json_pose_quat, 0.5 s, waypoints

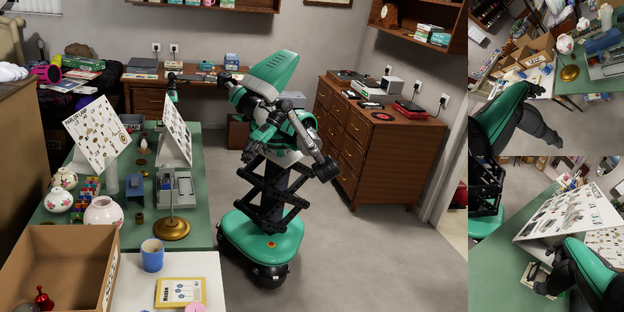R 288 -634 854, -2 0 -100, 52 85 -1, 42, tips 15 8 125, 15 85 126, 6 43 74, -10 40 66, -21 39 59. L 483 324 1048, 1 0 -100, -100 -1 -1, 96, tips 15 12 123, 21 -106 124, 4 -106 125, -13 -107 122, -28 -104 102. Base. Camera 1378 1238 1701, -58 -67 -46, -78 62 8
{"right": {"position": [0.288, -0.634, 0.854], "rotation": [0.010, -0.271, -0.963, 0.001], "gripper": 0.042, "thumb": [0.015, 0.008, 0.125], "index": [0.015, 0.085, 0.126], "middle": [0.006, 0.043, 0.074], "ring": [-0.010, 0.040, 0.066], "little": [-0.021, 0.039, 0.059]}, "left": {"position": [0.483, 0.324, 1.048], "rotation": [0.001, -0.710, 0.704, -0.003], "gripper": 0.096, "thumb": [0.015, 0.012, 0.123], "index": [0.021, -0.106, 0.124], "middle": [0.004, -0.106, 0.125], "ring": [-0.013, -0.107, 0.122], "little": [-0.028, -0.104, 0.102]}, "base": [0.000, 0.000, 0.000]}

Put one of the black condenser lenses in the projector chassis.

{"right": {"position": [0.296, -0.633, 0.801], "rotation": [-0.002, -0.276, -0.961, 0.000], "thumb": [0.015, 0.008, 0.124], "index": [0.015, 0.086, 0.126]}}
